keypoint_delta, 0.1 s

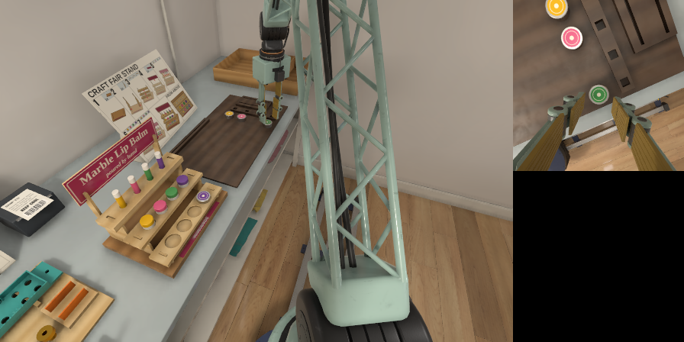R 55 575 936, 0 100 0, 82 0 57, 54. Base. Head -38 44. Camera 1443, 0 70 72, 100 0 0

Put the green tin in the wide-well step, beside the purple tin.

R499517501 B500500500
